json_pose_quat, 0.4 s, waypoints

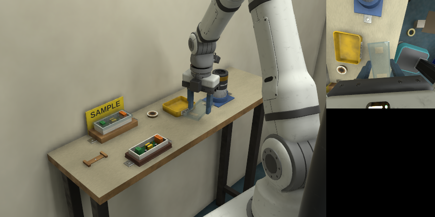R 515 -146 61, 0 0 -100, -93 -36 0, 54. Base. Camera -256 561 654, 70 -51 -50, -59 -81 -1
{"arm": {"position": [0.515, -0.146, 0.061], "rotation": [0.001, 0.826, -0.564, 0.000], "gripper": 0.054}, "base": [0.000, 0.000, 0.000]}

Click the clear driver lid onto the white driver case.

{"arm": {"position": [0.508, -0.106, 0.074], "rotation": [0.003, 0.941, -0.338, -0.001], "gripper": 0.045}}
